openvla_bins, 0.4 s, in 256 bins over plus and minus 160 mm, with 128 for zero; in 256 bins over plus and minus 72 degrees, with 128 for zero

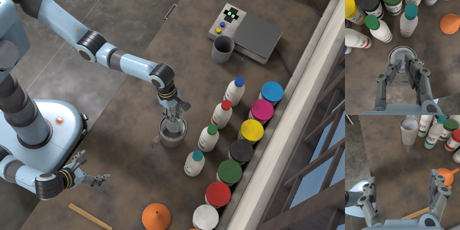R -274 180 1495, 51 -19 84, 67 69 -25, 104. L 14 12 1595, 21 63 75, -73 61 -31, 14. Camera 1720, 7 -39 -92

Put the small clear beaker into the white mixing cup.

128 128 128 128 128 128 255 127 132 141 128 128 128 36
